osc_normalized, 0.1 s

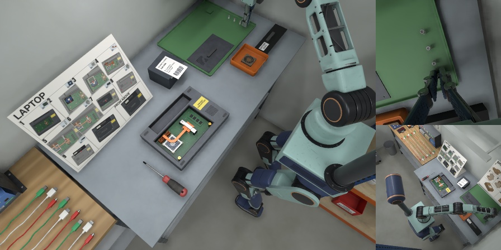R 558 -401 31, -1 2 -100, -5 -100 -2, 8. Base. Camera 179 574 884, 27 -36 -89, -79 -61 0

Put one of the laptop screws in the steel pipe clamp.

[0.000, 0.000, 0.034, 0.000, 0.000, 0.000, 1.00, 0.000, 0.000, 0.000]
